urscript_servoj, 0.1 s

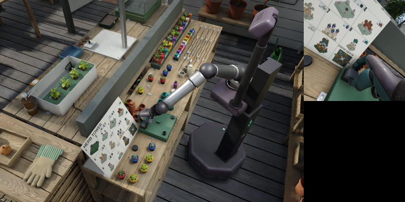R joints -80 63 -4 60 -42 41 84, 289 653 93, 0 1 -100, 92 40 1, 23, tips 16 26 124, 23 64 125, 6 65 125, -10 43 56, -22 42 51. Torso joints 704. Base. Camera -479 1282 1461, 49 -44 -75, -65 -76 3
servoj([-1.3884, 1.1068, -0.0697, 1.0556, -0.7373, 0.7103, 1.4723])
rq_move(194)
set_thumb([0.016, 0.026, 0.124])
set_index([0.023, 0.064, 0.125])
set_middle([0.006, 0.065, 0.125])
set_ring([-0.010, 0.043, 0.056])
set_little([-0.022, 0.042, 0.051])
set_torso([0.704])
set_base([0.000, 0.000, 0.0000])

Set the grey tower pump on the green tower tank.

servoj([-1.3883, 1.1077, -0.0697, 1.0553, -0.7372, 0.7106, 1.4722])
rq_move(233)
set_thumb([0.017, 0.041, 0.121])
set_index([0.023, 0.055, 0.123])
set_middle([0.005, 0.060, 0.123])
set_ring([-0.011, 0.042, 0.056])
set_little([-0.021, 0.041, 0.051])
